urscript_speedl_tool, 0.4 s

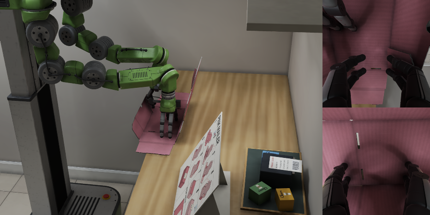R 6 1057 1747, 1 100 0, 21 0 98, 126, tips 18 -74 147, 18 75 146, -18 75 147, -18 -74 147. L -33 1036 1917, 0 100 0, -98 0 20, 48, tips 18 32 146, 18 -33 147, -18 -33 146, -18 33 146. Base. Camera 1931, -1 48 88, 100 3 0

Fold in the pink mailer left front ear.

speedl(in_tool([0.000, 0.000, 0.000, 0.00, 0.00, 0.00]), a=5) # right
rq_move(0) # right
set_thumb([0.000, 0.000, 0.000]) # right
set_index([0.000, 0.000, 0.000]) # right
set_middle([0.000, 0.000, 0.000]) # right
set_ring([0.000, 0.000, 0.000]) # right
speedl(in_tool([0.000, 0.000, 0.000, 0.00, 0.00, 0.00]), a=5) # left
rq_move(155) # left
set_thumb([0.000, 0.000, 0.000]) # left
set_index([0.000, 0.000, 0.000]) # left
set_middle([0.000, 0.000, 0.000]) # left
set_ring([0.000, 0.000, 0.000]) # left
set_base([0.000, 0.000, 0.000])
